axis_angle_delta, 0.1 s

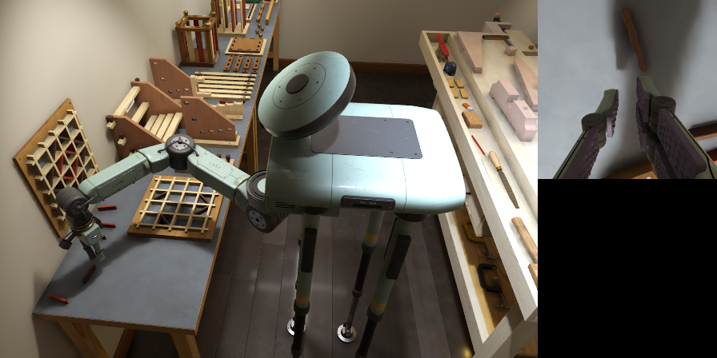R 781 105 71, 0 1 -100, 87 -48 0, 17. Base. Camera 129 834 1133, 9 -73 -68, -99 -11 -1

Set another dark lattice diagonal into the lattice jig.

position: 2.1 2.7 -0.2; rotation: -0.02 0.00 1.00 14.3
base: 0.0 0.0 0.0
